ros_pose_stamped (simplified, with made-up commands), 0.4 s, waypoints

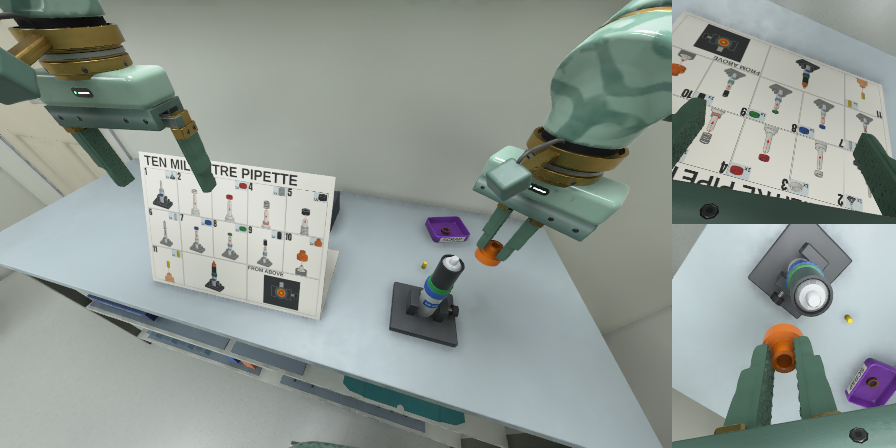R 409 -193 244, 0 0 -100, 71 71 0, 17. L 413 261 320, 0 0 -100, 1 100 0, 110. Base. Camera 186 9 485, 71 7 -70, 10 -99 0
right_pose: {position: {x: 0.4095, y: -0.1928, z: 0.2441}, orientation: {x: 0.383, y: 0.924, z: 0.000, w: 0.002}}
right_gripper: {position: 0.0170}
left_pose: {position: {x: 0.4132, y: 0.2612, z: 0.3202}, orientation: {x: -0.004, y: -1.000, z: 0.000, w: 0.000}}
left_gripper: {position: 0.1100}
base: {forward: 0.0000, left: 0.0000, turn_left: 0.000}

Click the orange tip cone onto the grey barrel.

right_pose: {position: {x: 0.4150, y: -0.1551, z: 0.2408}, orientation: {x: 0.383, y: 0.924, z: 0.002, w: 0.001}}
right_gripper: {position: 0.0000}
left_pose: {position: {x: 0.4134, y: 0.2612, z: 0.3201}, orientation: {x: -0.004, y: -1.000, z: 0.000, w: 0.000}}
